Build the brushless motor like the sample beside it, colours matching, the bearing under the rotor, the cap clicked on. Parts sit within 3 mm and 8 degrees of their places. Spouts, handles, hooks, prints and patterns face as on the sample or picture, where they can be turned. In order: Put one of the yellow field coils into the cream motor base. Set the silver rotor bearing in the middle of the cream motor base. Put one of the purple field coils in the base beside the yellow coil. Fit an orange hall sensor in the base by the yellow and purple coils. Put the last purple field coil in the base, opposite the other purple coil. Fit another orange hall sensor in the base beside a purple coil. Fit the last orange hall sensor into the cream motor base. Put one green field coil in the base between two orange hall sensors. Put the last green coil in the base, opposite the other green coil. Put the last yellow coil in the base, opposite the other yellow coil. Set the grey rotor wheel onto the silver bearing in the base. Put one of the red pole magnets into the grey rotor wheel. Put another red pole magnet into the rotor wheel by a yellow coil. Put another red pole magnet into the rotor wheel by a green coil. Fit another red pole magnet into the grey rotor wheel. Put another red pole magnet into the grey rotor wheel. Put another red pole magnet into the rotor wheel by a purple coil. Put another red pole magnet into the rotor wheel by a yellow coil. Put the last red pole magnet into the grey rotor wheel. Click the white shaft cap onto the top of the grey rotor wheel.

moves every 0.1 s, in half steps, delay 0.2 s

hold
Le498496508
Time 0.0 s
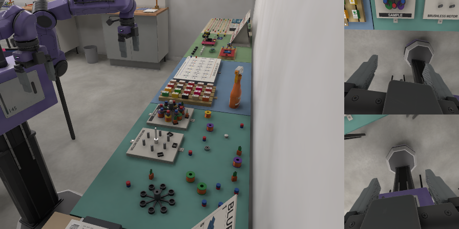C532 R380594449500600500458500409094e316554396 L447595537500600500457500410094e365547520

Le494490523
Le492486534
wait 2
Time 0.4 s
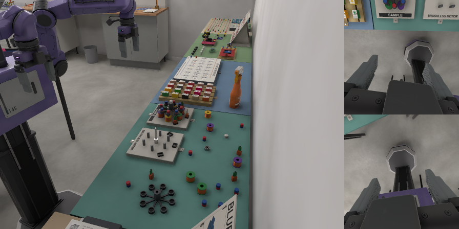C532 R380594449500600500458500409094e316554397 L447595537500600500457500410094e364546523

hold
hold
B501500502
B508500511
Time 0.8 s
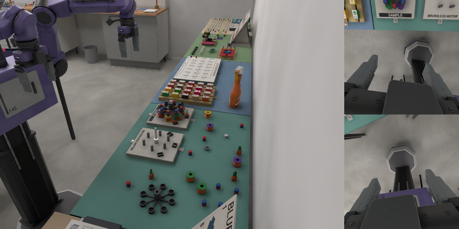C532 R380594449500600500458500409094e316554397 L447595537500600500457500409094e364545525

B520500526
L506502501 B532501542
R514504500 L513506501 B541502556
B548503565
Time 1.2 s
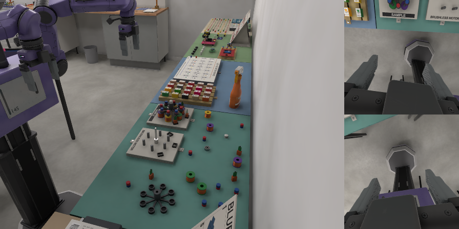C532 R388594451501600500464500407094e330554394 L449594544501600500464500407094e369545525

L506504505 B553503569
B554503569
B551503566
B545503560
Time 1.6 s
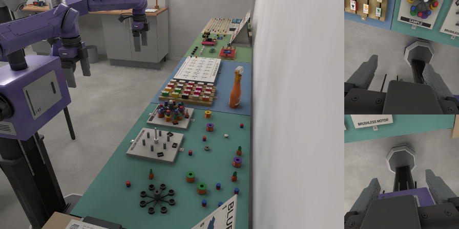C532 R419595462500600500484500401094e371554394 L460595565500600500483500401094e383545531

B537502549
L494498499 B526501534
B514501518
R489496495 L491494494 B508501502
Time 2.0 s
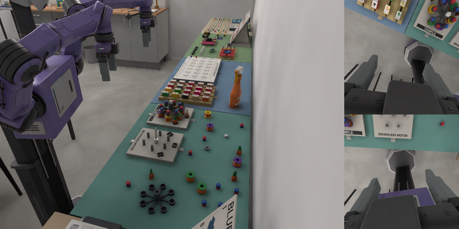C532 R439595474500600500499500400094e401554400 L464595582500600500498500400094e393545536

B514500488
B527500475
R512504497 L514504495 B542499465
R522508497 B552498457
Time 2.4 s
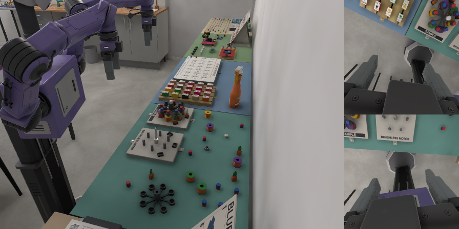C532 R442593472501600500497500400094e406554398 L469593579501600500496500400094e401545535

B559498452
B560498452
B556498454
B548498459
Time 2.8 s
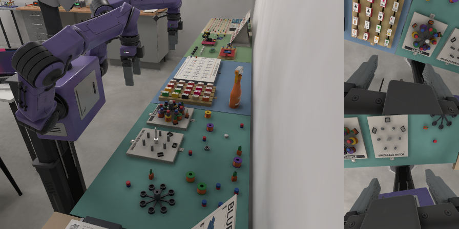C532 R467595458500600500483500401094e418554390 L509595560500600500483500401094e431545526

B538499469
B524499480
hold
R490496507
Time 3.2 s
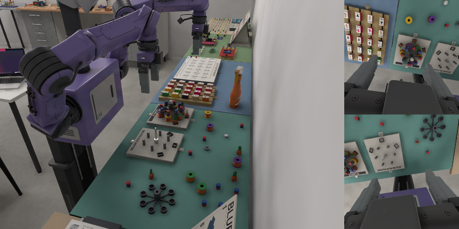C532 R479595446500600500474500403094e424554384 L530595544500600500474500403094e448545519

L486494507
hold
hold
hold
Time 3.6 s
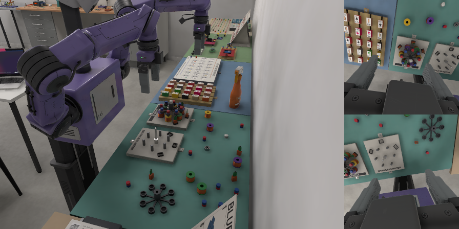C532 R478594446501600500474500404094e424554383 L530594544500600500473500404094e451545517

hold
hold
hold
L496498501
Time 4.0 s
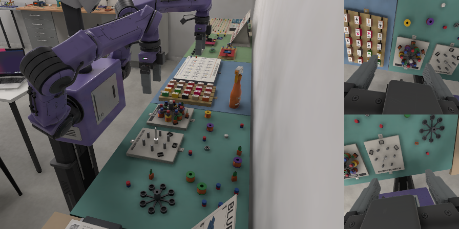C532 R479595445500600500474500404094e425554383 L531595544500600500473500404094e451545518

hold
hold
R501500497 L502502499500500500460
R501504487 L505510497500500500460
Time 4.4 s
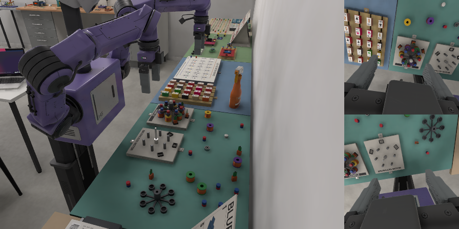C532 R479594446500600500474500404094e425554383 L530595544500600500473500404094e451545518

R502508472 L511522495500500500469
R509518443 L521550488
R517530418 L532578480
R517556408e489548435 L539602476
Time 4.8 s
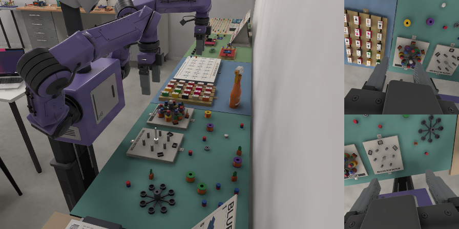C532 R479595443500600500474500404094e424555382 L531597544500600500473500404052e452545517

R516578414e495556433 L542614473
R510584440e502552446 L542620476
R505570468 L540624480e550526495
R502532489 L533628485
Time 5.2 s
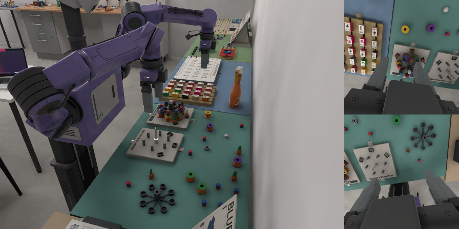C532 R482605428500600500474500404094e422562372 L538614539500600500473500404052e458548515

R502496499 L526630489
R499482503 L519632492e549530505
L514632493e550530512
R499496498 L510634493
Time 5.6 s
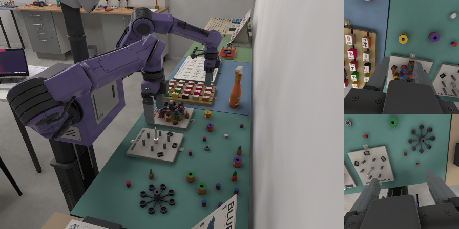C532 R483610425500600500474500404094e422566367 L544637537499600500473500404052e467554514

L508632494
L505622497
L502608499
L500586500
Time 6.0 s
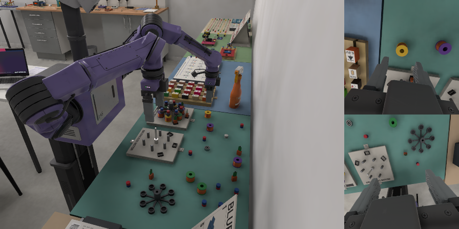C532 R482610425500600500474500404094e422566368 L546663535499600500473500404052e479562516

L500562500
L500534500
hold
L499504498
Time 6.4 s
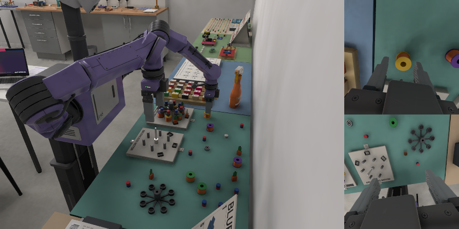C532 R483610425500600500474500404094e422566368 L546674536500600500473500404052e483566516

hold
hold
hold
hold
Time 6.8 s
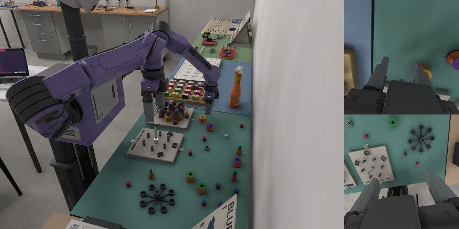C532 R482610425500600500474500404094e422566368 L546676535500600500473500404052e484567516

L495494493
L486488483e485492481
L471486462
L456488443e462476470
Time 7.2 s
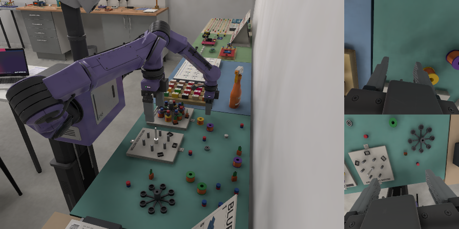C532 R483610425500600500474500404094e422566368 L545675534500600500473500404052e483567515

L447494430e460468481
L447500430e464468493
L457508445e478478500
L472514463e491490504
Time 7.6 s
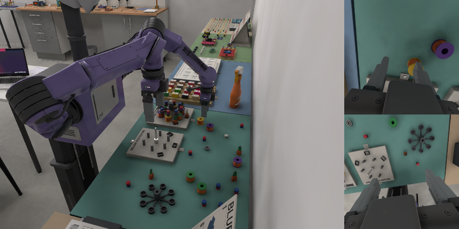C532 R482610425500600500474500404094e422565368 L537674523500600500473500404052e476562511

L486512483
hold
L499502498
hold
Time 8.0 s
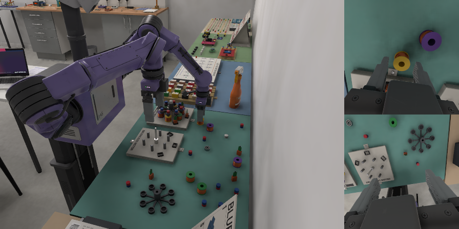C532 R483610425500600500474500404094e422566368 L534675519500600500473500404052e475561512

hold
L500512500
L500526500
L500536500
L500536500
L501524502
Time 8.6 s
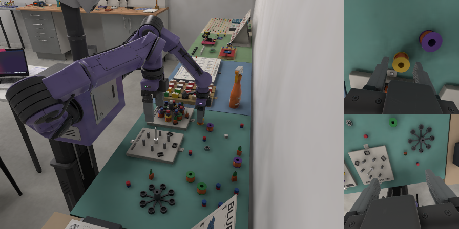C532 R482610425500600500474500404094e422566368 L534678519500600500473500404052e477562512

hold
hold
hold
L500500500500500500471
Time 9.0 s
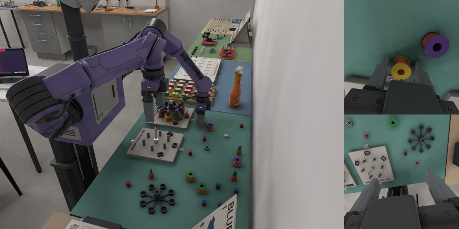C532 R482610425500600500474500404094e422566368 L534682519500600500473500404052e479564512

hold
hold
hold
L499498498
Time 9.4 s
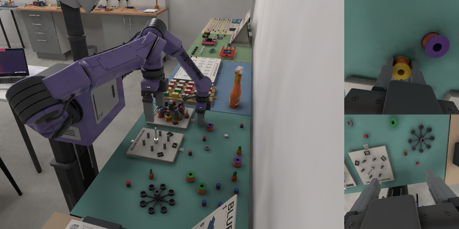C532 R482610425500600500474500404094e422566368 L534682519500600500473500404034e479564512

L499488498
L492474496
L473460485
L450454469e447456497
L425454454e435448504
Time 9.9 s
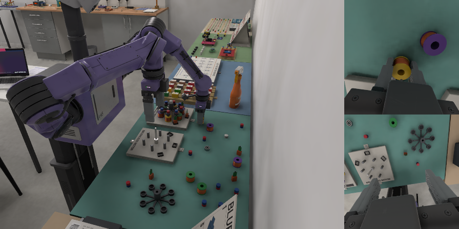C532 R483610425500600500474500404094e422566368 L533680518500600500473500404034e478563512

L408460444e430446514
L397468438e427450514
L394474434e428456515
L394476434e431460520
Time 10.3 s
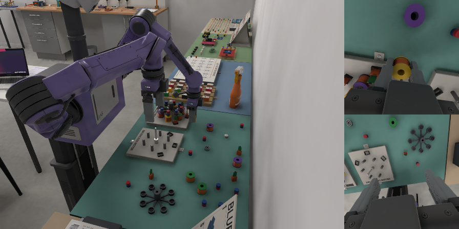C532 R482610425500600500474500404094e422566368 L518672509501600500473500404034e464552512

L394476434e437464529
L393476435e441468533
L394478434e449474535
L400486440e462482529
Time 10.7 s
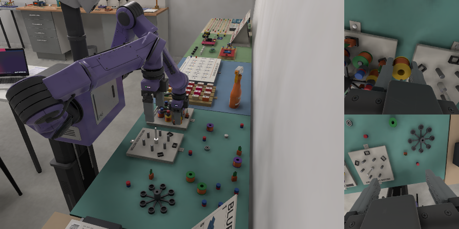C532 R482610425500600500474500404094e422566368 L500667497501600500473501404034e452546516

L411498445e479488519
L437512461e497496507
L460518474e511502498
L482516488e513504498
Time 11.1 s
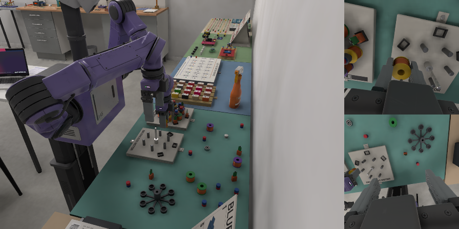C532 R482609425500600500474500404094e422565368 L484666488501600501473501404034e446543519

hold
hold
hold
L497502499
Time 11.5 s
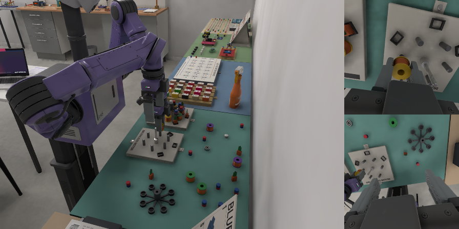C532 R483610425500600500474500404094e422566368 L482669487500600500473500404034e448544519

L497504499
L500508500
L500510500
L500516500
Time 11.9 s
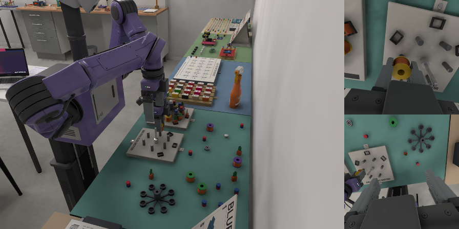C532 R482610425500600500474500404094e422566368 L482669486500600500473500404034e448544518

L500524500
L500530500
L500532500
L500530500
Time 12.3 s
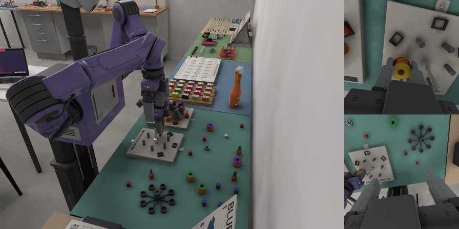C532 R482610425500600500474500404094e422566368 L482672487500600500473500404034e450545517

L500526500
L498518501
L498510501
hold
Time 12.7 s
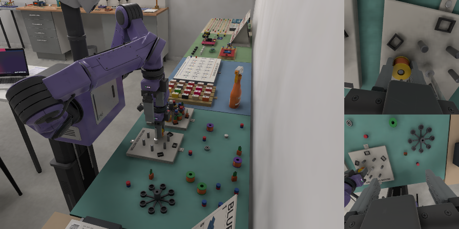C532 R482610425500600500474500404094e422566368 L482678486500600500473500404034e454548513

hold
L498502501
L500500500500500500510
hold
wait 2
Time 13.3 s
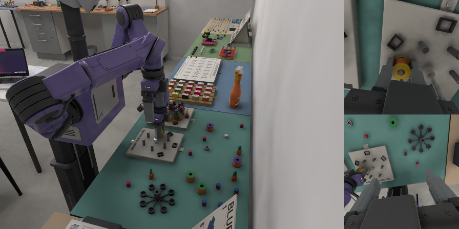C532 R482610425500600500474500404094e422566368 L482678486500600500473500404044e454548512

L498496501
L498478501
L500456500
L508434497
L520426491
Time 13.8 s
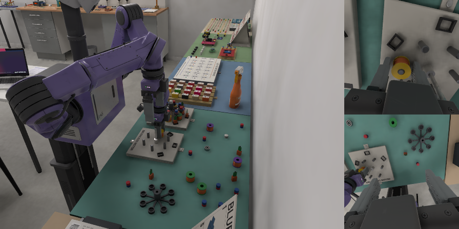C532 R483610425500600500474500404094e422566368 L482676486500600500473500404044e452546515

L555446477
L590476465
L615506455
L624522451500500500497
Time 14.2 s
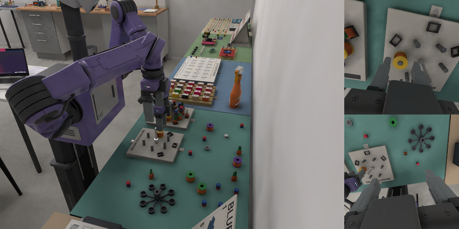C532 R482609425500600500474500404094e422566368 L487665484500600500473500404044e451545519

L626528450
L623528452
L623528452
L621532454
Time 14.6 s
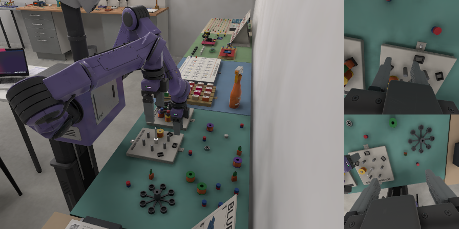C532 R483610425500600500474500404094e422566368 L509668476499600500473500404041e466554512

L613538456
L599544461
L570544471
L541540482
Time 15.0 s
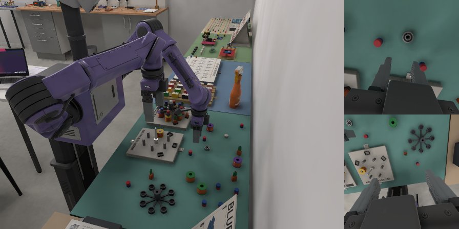C532 R482610425500600500474500404094e422566368 L529674468499600500473500404041e479567506

L519526492
hold
hold
hold
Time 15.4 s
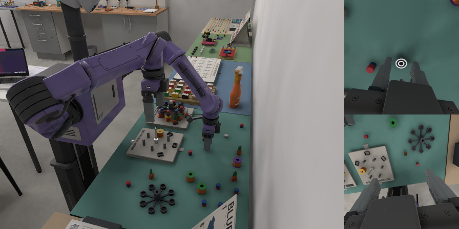C532 R482610425500600500474500404094e422566368 L537680465500600500473500404041e483574504

L497508499
L496514501
L497520502
L498520501
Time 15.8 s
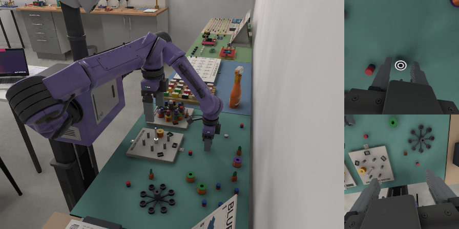C532 R482610425500600500474500404094e422566368 L536681465500600500473500404041e483574504

L498514501
hold
hold
L500500500
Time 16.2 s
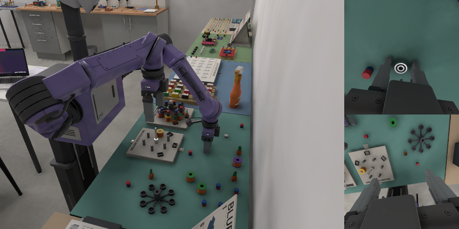C532 R483610425500600500474500404094e422566368 L536684465500600500473500404041e484575504

L500500500500502500460
hold
hold
hold
L500492500
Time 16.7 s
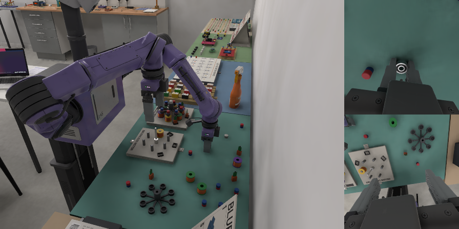C532 R482610425500600500474500404094e422566368 L536684465500600500473500404022e484575504

L500478500
L491456501
L478430503
L453416506
L425414510
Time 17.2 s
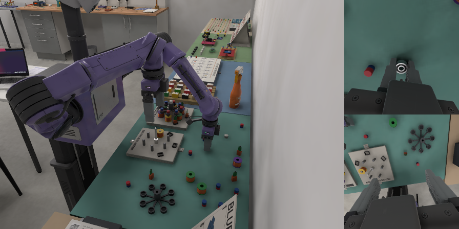C532 R483610425500600500474500404094e422566368 L536679465500600500472500404022e481571505

L398428514
L383442517e423424533
L374454518e426432541
L372460518e425440542
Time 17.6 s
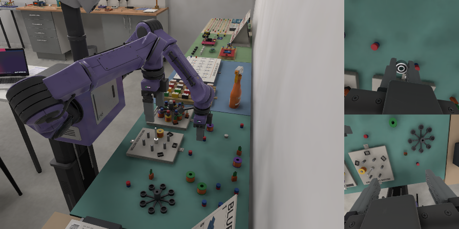C532 R482610425500600500474500404094e422566368 L522665467501600499473500404022e468557509

L372462518e425446546
L370464519e431452555
L373468517e446462563
L379478515e469472568
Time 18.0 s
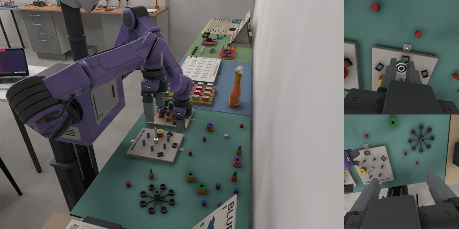C532 R483610425500600500474500404094e422566368 L501658470501600499472500404022e455547517

L403494513e491486557
L434510509e510498536
L463518506e520504518
hold
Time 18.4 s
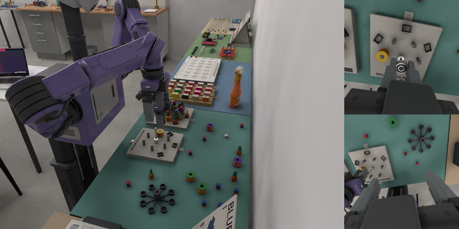C532 R482609425500600500474500404094e422566368 L481655472501600500472500404022e451543527

hold
hold
hold
L498502501
